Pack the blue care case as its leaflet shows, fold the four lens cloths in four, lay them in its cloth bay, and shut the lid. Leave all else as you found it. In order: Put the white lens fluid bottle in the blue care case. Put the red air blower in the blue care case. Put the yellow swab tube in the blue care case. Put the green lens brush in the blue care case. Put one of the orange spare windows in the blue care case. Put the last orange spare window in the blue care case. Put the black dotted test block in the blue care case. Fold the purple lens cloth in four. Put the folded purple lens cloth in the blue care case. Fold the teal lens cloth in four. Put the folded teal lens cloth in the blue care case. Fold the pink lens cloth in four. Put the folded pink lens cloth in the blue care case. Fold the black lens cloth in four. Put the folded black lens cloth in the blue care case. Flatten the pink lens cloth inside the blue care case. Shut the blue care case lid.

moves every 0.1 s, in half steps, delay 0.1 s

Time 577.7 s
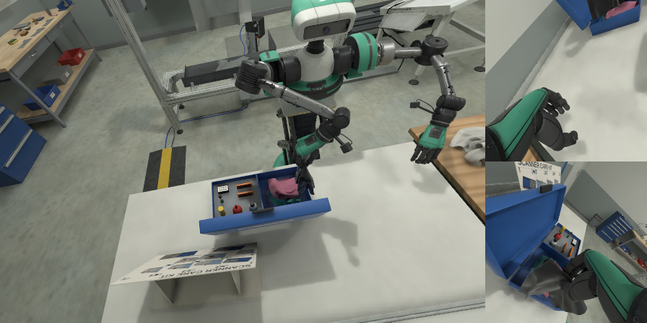C552 R536676377500600500401500488000t516543622i521557624m504557624r488555622l472556609e492609425 L656705398500600500554500584044t515483624i521424626m504424625r487423622l473421609e691650498

R492526494
R492528494
R489528494
R488528495500500497500
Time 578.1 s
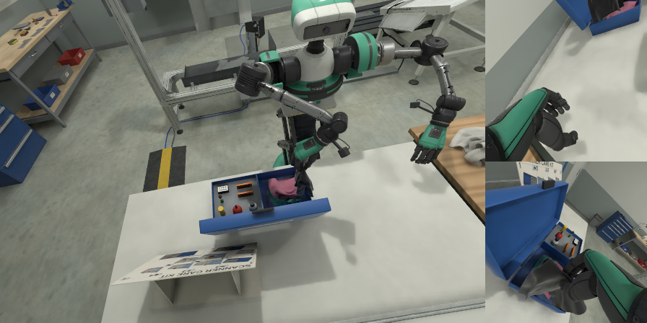C552 R535682375500600500401500488000t516543622i521557624m504557624r488555622l472556609e492611423 L656705398500600500554500584044t515483624i521424626m504424625r487423622l473421609e691650498

R486526496
R483526496500500497500
R480526496499500496500
R479524497500500494500
